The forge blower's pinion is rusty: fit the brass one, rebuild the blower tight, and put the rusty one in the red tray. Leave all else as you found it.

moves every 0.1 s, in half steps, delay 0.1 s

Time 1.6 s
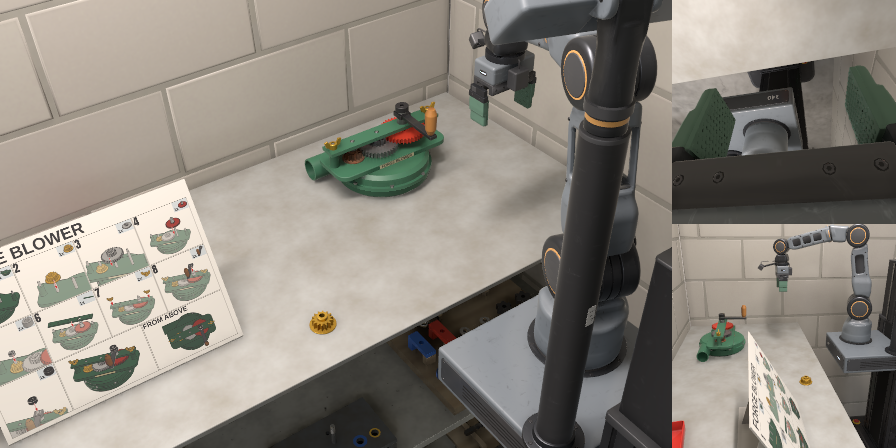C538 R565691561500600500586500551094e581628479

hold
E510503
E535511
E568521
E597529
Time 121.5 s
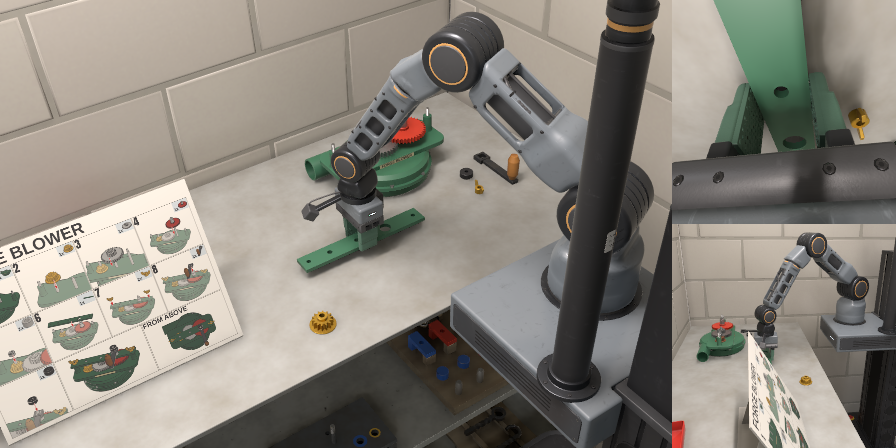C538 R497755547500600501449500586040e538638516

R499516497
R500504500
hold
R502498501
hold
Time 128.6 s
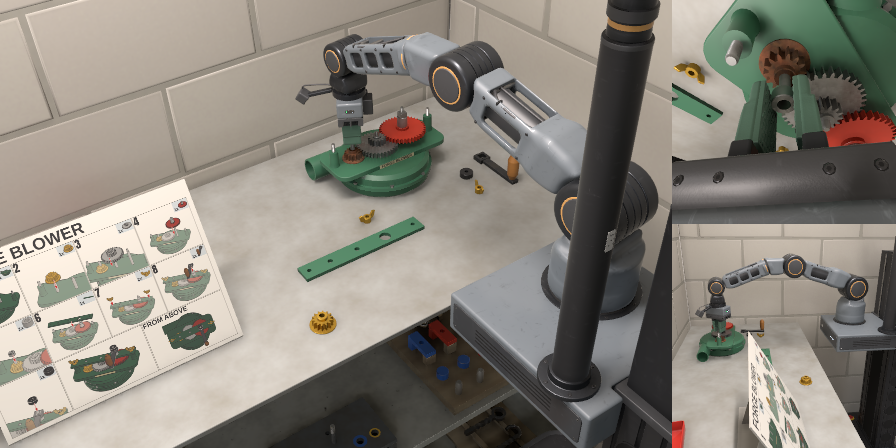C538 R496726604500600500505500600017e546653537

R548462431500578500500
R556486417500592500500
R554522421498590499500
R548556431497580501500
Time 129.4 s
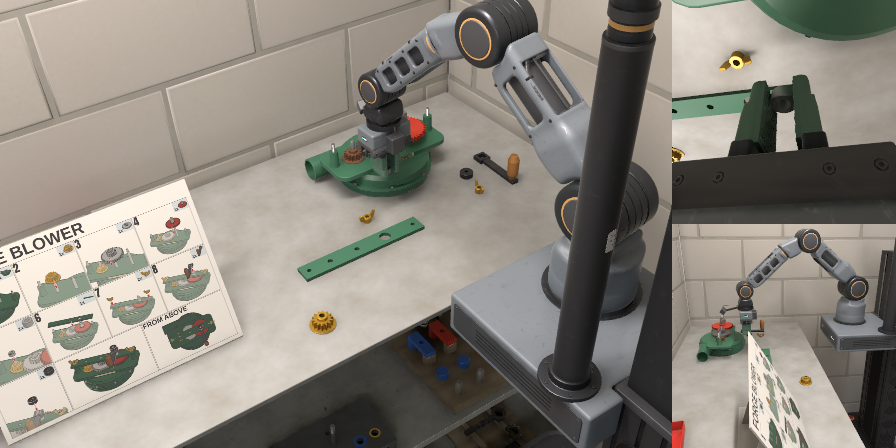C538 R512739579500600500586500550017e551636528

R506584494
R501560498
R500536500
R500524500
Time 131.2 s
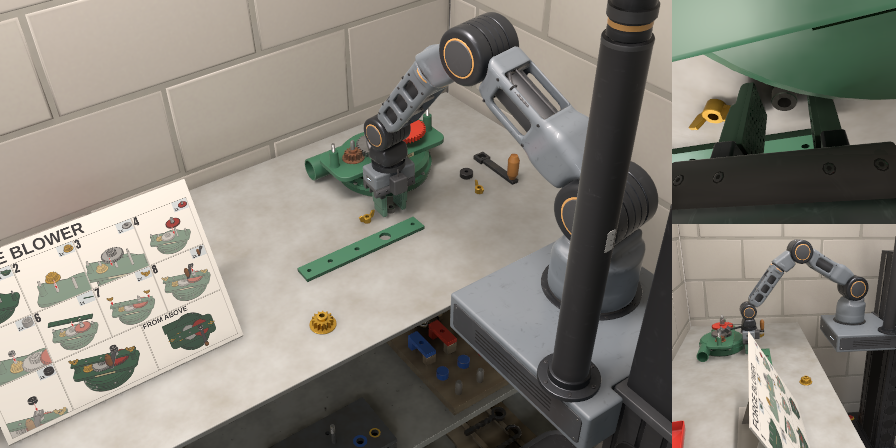C538 R513753578500600500589500546035e549642532

R505410508
R507398520
R508398533
R514404548
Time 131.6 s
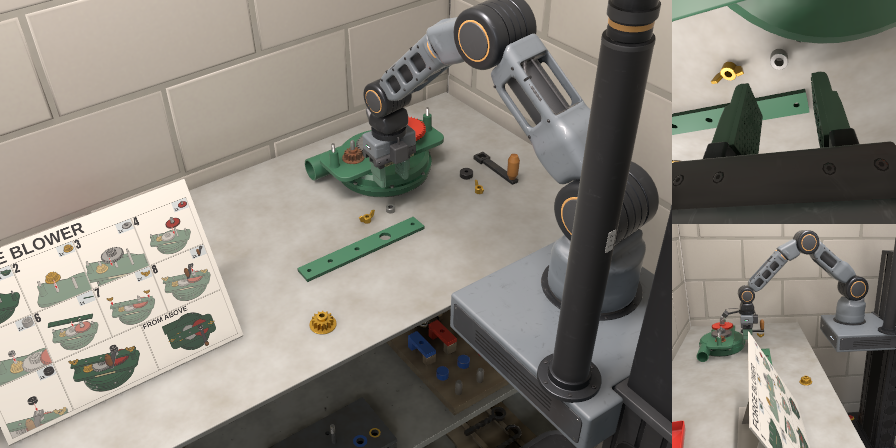C538 R514733582500600500589500546043e554633527

R519416562500498500500
R524430577
R526448590
R526466597500498500500
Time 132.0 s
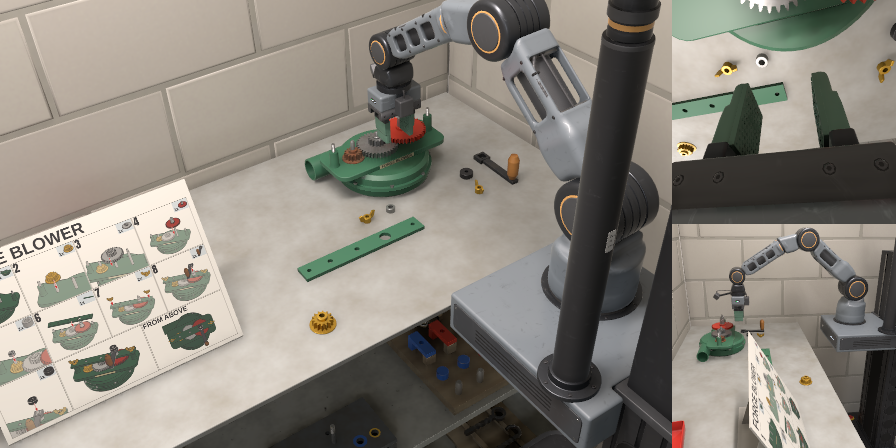C538 R519717598500600500588500547043e559634531

R529484601
R526500590
R519514565
R510514538501498498500
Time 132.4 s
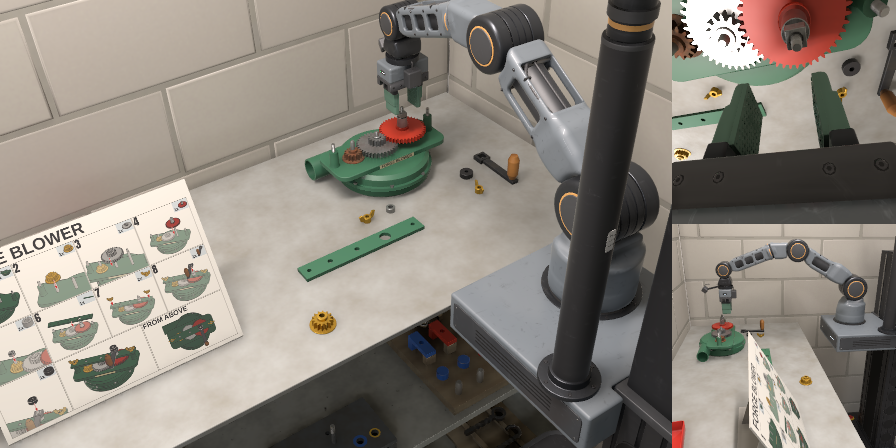C538 R524716616500600500588500548043e559647542

R504508516
hold
hold
R493516512
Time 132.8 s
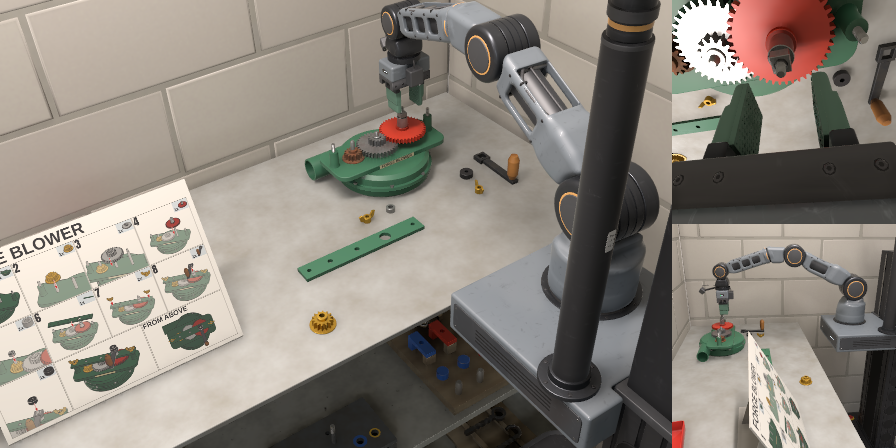C538 R525717618500600500587500549043e559649543

R487534522
R489548519
R496548507
R500540500
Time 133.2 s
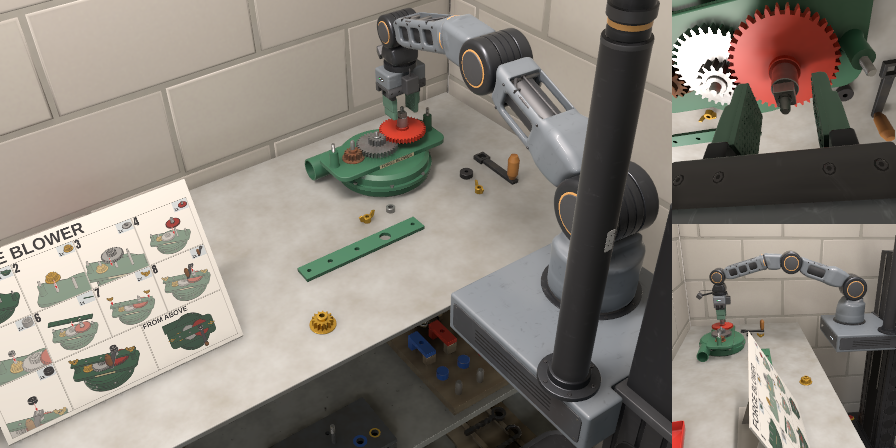C538 R523726622501600500587500549043e558658547

R500532500
R500520500
hold
hold
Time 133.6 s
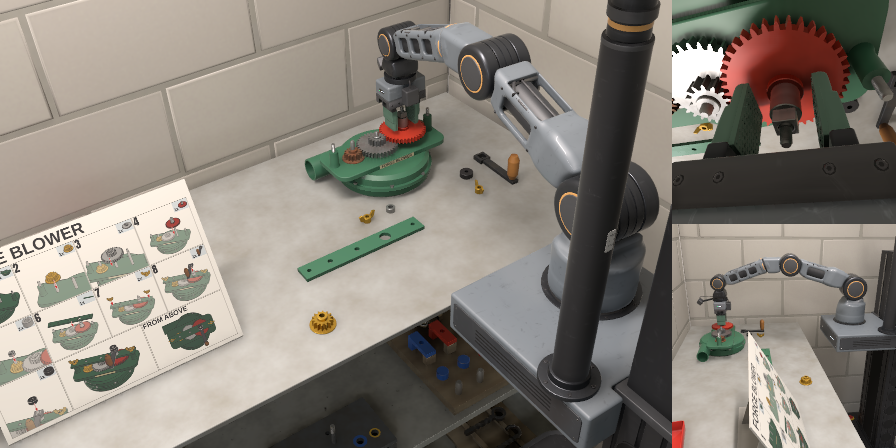C538 R523730622501600500587500549043e557660547

R500498500499500502460
R500500500499500502460
R500500500500500500460
R500500500
R500500500500500500460
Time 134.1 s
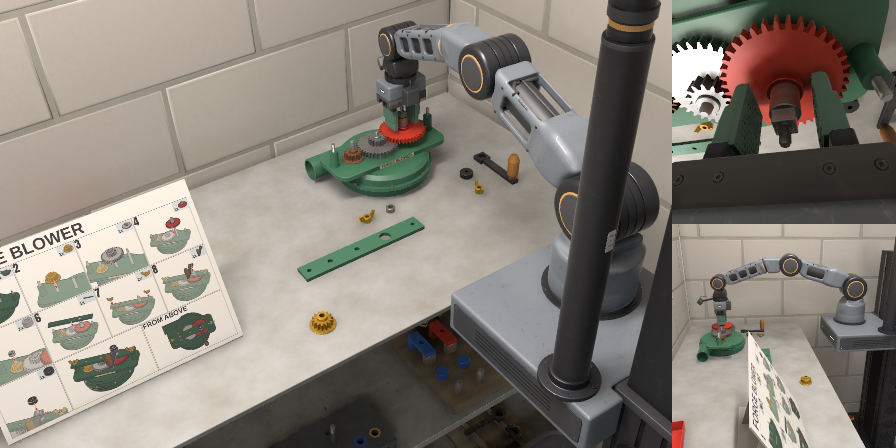C538 R523730622500600500587500549035e557660547

hold
hold
hold
hold
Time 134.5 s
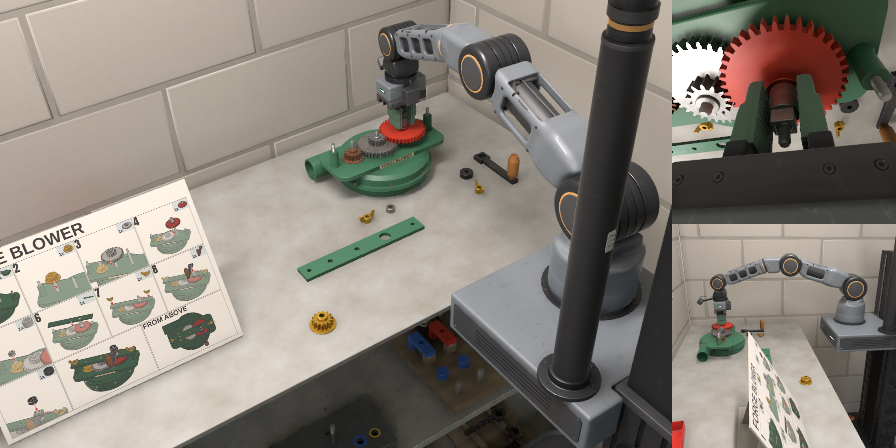C538 R523730622500600500587500549023e557660547

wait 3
R500488500
R500476500
R500460500
R500450500
R500438500
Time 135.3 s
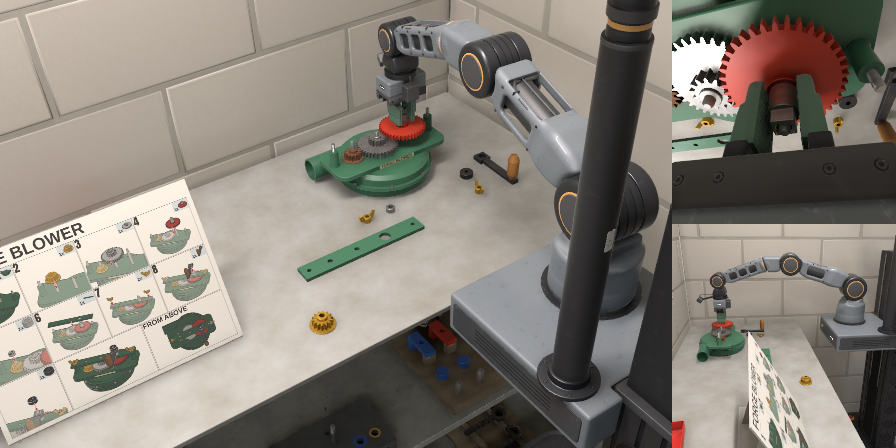C538 R523726622500600500587500549023e558657546

R500430500
R501430498
R500436496
R505448487
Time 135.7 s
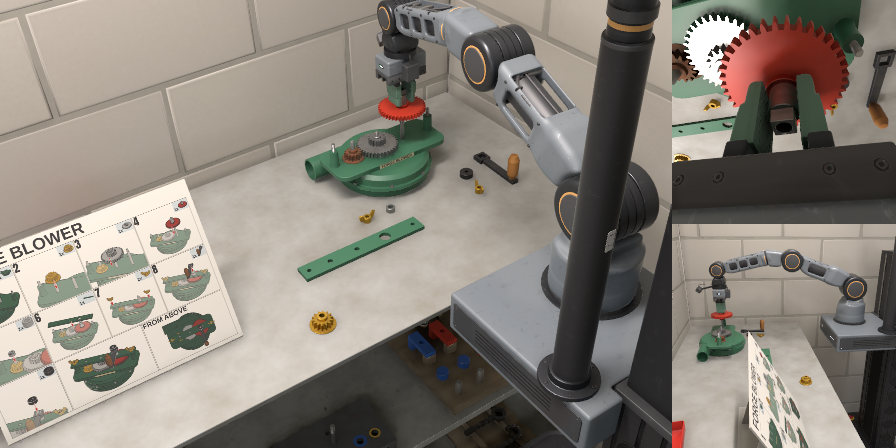C538 R523713622500600500587500549023e558653545

R512462472
R522488448500502500500
R530512427500504500500
R535532414500504500500
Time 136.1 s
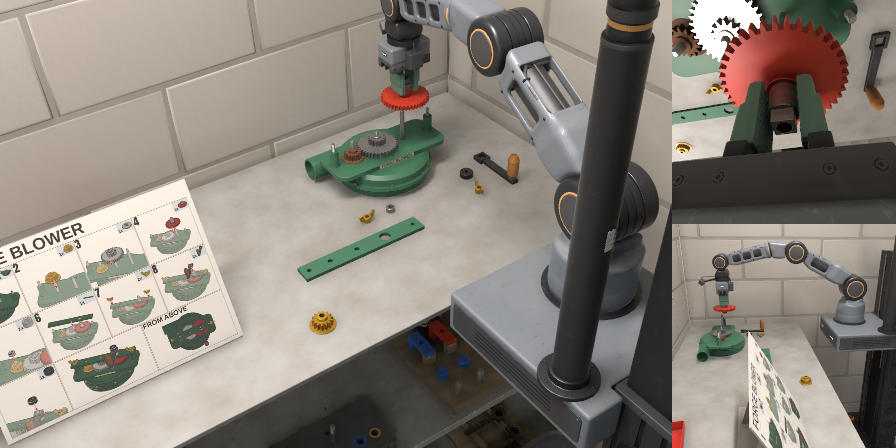C538 R526708614500600500588500548023e562638537

R537542415
R535552418498504499500
R533560422
R531566425
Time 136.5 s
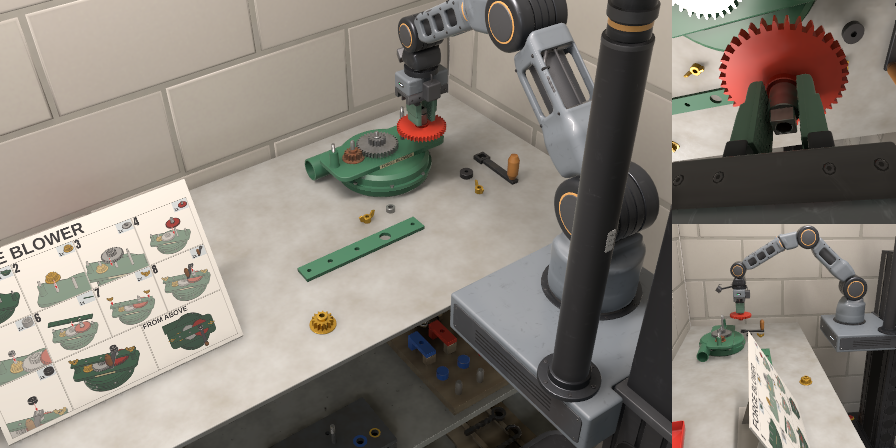C538 R534719596500600500589500546023e566628528

R529572431500502500500
R524578444
R518580457498502499500
R511568474
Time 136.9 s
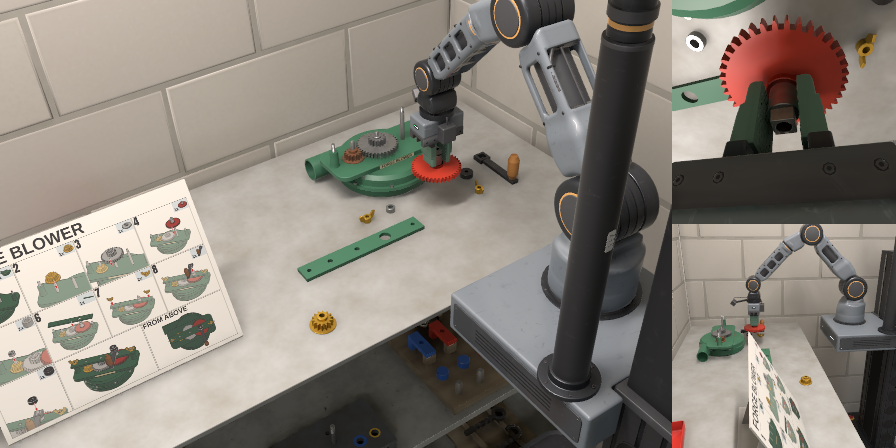C538 R539736582500600501590500544023e565628528

R504550489
R501530498
R500518500
R500506500
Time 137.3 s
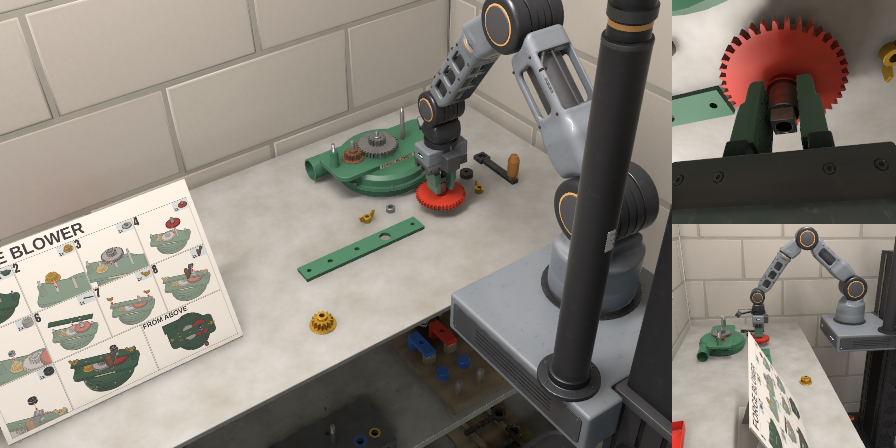C538 R540747580500600500590500544023e563632532

hold
hold
R500496500
hold
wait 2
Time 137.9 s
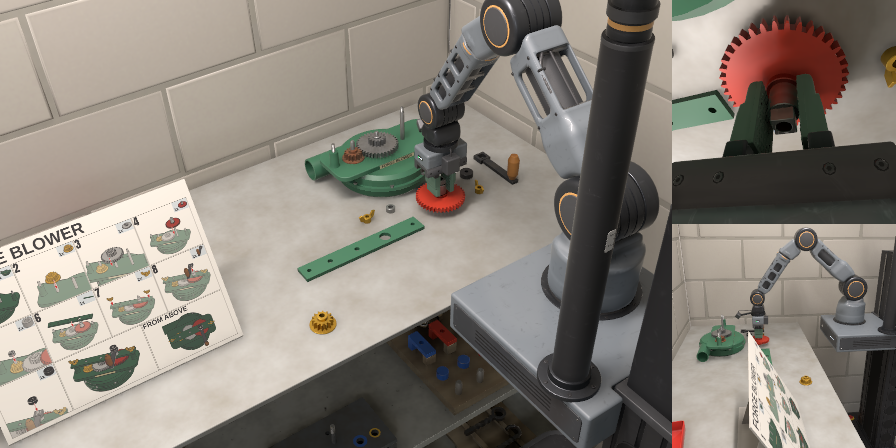C538 R540747580500600500590500544023e563632532

R500500500500500500521
hold
hold
hold
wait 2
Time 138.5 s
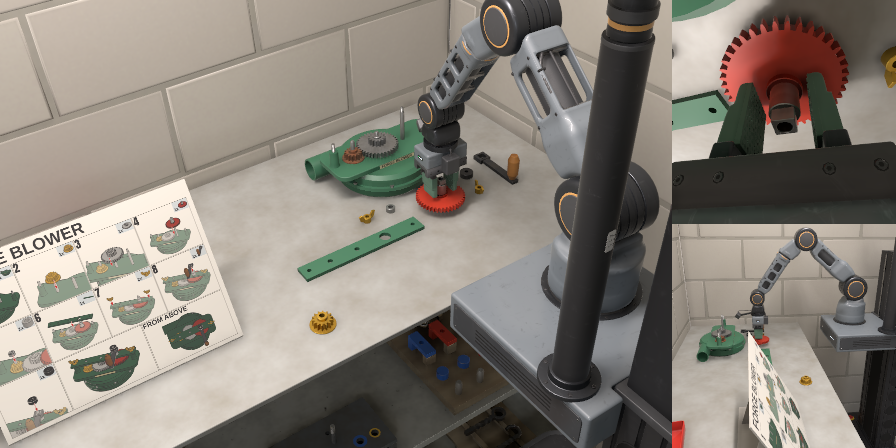C538 R540747580500600500590500544044e563632532

R500492500
R501472498
R500452500
R493446508502498501500
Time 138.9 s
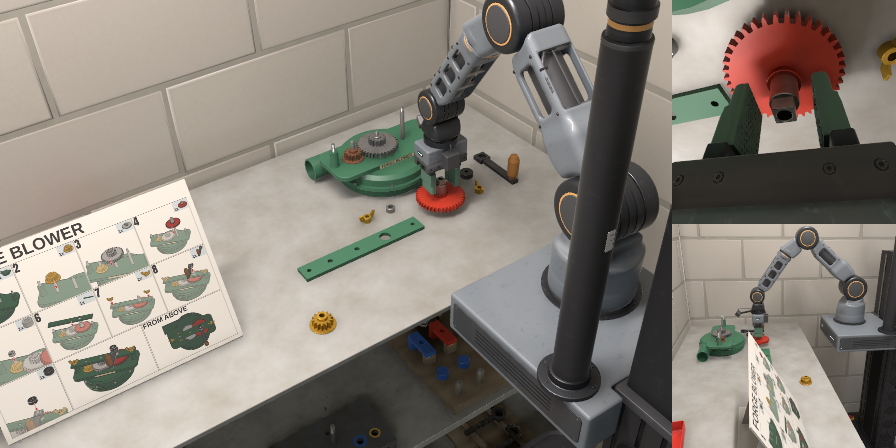C538 R540742580500600500590500544044e565629529

R479450520500494500512
R456454543500488500500
R439456564500482500500
R428462574500480500500
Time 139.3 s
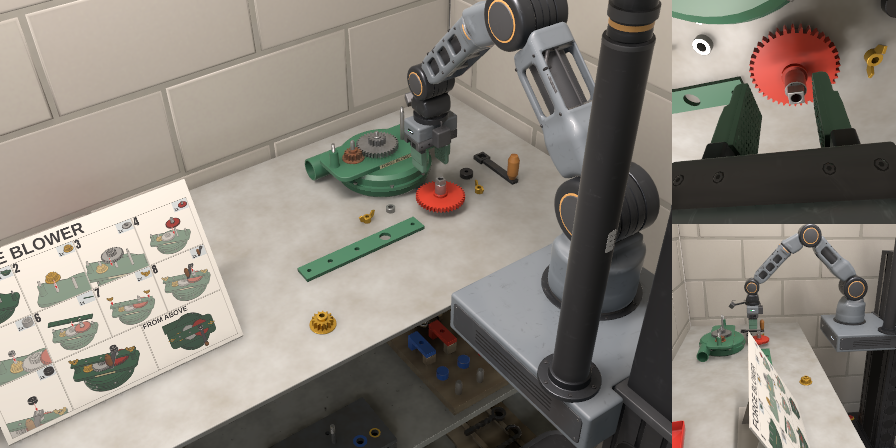C538 R532732589500600500586500551054e563630529

R426466577500480500500
R425470576500478500500
R429476572500480500500
R442488559500484500500
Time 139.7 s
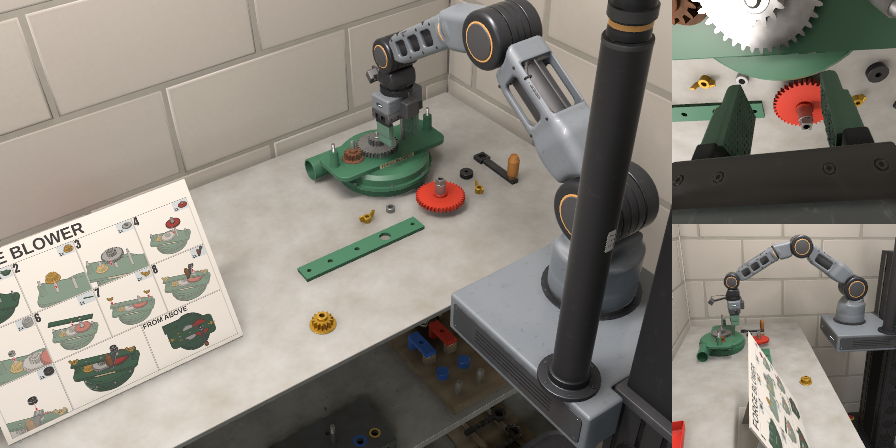C538 R516725605500600500577500564056e555643537

R460498539502488501500
R482502519
hold
hold
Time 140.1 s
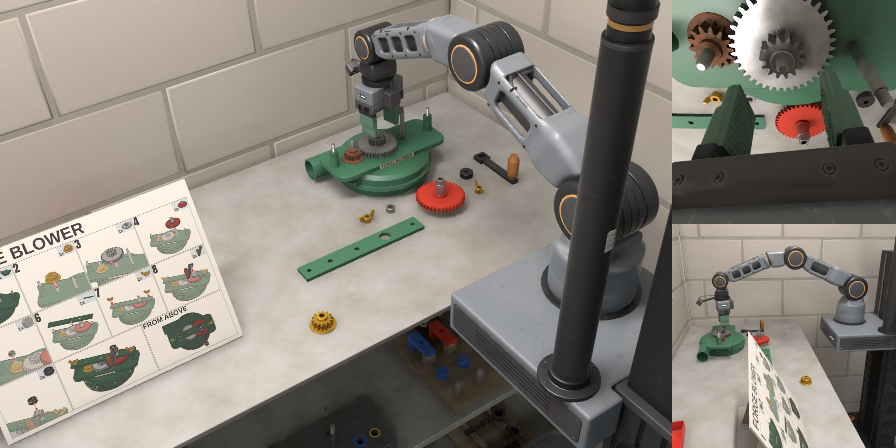C538 R511725610500600500573500568056e552651540

hold
hold
R492514509
R485530517
R486540515
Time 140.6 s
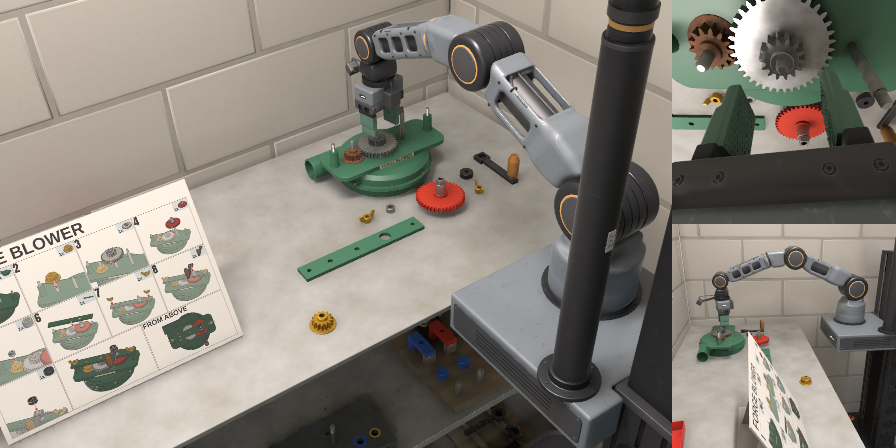C538 R510727611500600500573500568056e551655542

R493538508
R498532503
R499524502
R500514500
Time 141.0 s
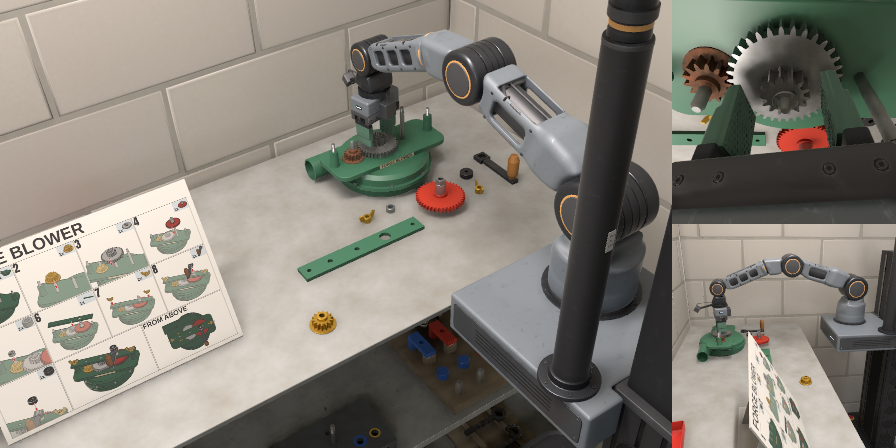C538 R508735613500600500573500568056e550660543

hold
hold
R500500500500500500460
R500500500500500500460
R500500500500500500460
